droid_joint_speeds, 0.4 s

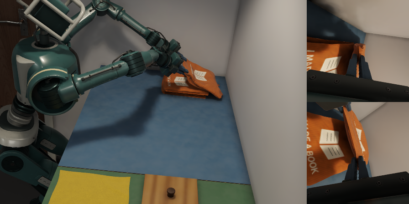R joints 108 -3 -117 67 -123 48 10, 671 88 924, 83 16 -53, 56 -18 81, 6. L joints 124 25 -146 81 65 -24 -17, 708 223 923, 82 -3 -57, 56 -17 81, 7. Torso joints 252. Base. Camera 65 -1418 1708, 25 82 -51, 97 -25 8

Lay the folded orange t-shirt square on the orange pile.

[-0.01, 0.02, 0.02, 0.06, 0.06, 0.02, 0.01, 0.97, -0.05, 0.11, 0.14, 0.07, 0.10, -0.14, -0.24, 0.96, -0.001, 0.000, 0.000, 0.000]
